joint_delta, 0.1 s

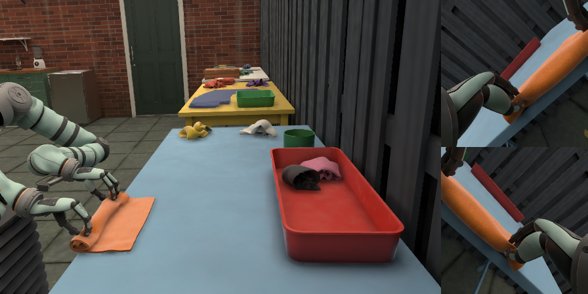R joints 51 40 -71 141 32 -135 132, 423 -85 28, 47 -1 -88, 88 0 47, 7, tips 13 28 104, 18 47 105, 3 49 104. L joints 48 41 -68 142 28 -132 127, 423 92 29, 48 0 -88, -88 0 -48, 6, tips 13 -30 104, 17 -48 104, 3 -48 105. Torso joints 166. Base. Camera 780 -773 425, -6 96 -29, 100 5 -4

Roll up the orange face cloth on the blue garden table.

R498490591499636489470493t500509498i499494498m501498500 L498481593497648474470494t501492497i500506498m500502499
